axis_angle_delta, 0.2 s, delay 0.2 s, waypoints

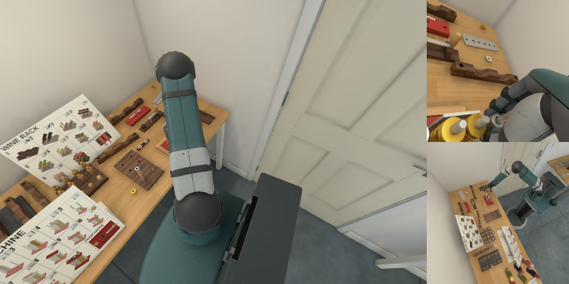R 435 -493 146, 0 -1 -100, 59 -81 1, 12, tips 16 31 125, 25 58 126, 6 58 126. Base. Head -65 55. Camera -30 107 940, 24 -52 -82, -91 -42 0

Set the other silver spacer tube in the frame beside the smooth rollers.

position: 0.0 0.0 -0.1; rotation: 0.19 0.89 -0.41 0.1; gripper: 3.4; thumb: -0.1 -0.8 0.0; index: -0.1 1.3 -0.1; middle: 0.0 1.3 -0.1
base: -0.1 0.0 -0.1
